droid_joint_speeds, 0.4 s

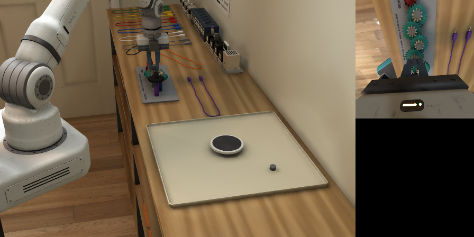R joints -23 50 80 0 49 143, 647 254 92, 1 1 -100, 86 -50 0, 17. Torso joints 580. Base. Camera -367 -1116 837, 55 67 -49, 77 -64 -1

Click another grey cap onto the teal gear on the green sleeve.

[0.00, 0.04, -0.01, 0.00, -0.03, 0.00, 0.92, 0.000, 0.000, 0.000, 0.000]
